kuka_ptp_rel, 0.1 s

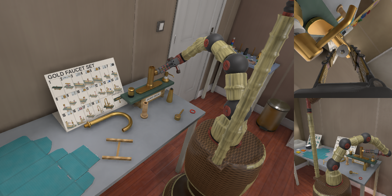R joints 28 33 38 59 63 106 -98, 634 -56 223, -3 99 -15, -78 7 62, 51. Torso joints 111. Base. Camera -162 857 818, 57 -59 -57, -67 -74 9

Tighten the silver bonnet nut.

PTP_REL {A1 0.04, A2 -0.86, A3 1.36, A4 -0.81, A5 -0.05, A6 -0.25, A7 -10.54}
GRIP(40.1)
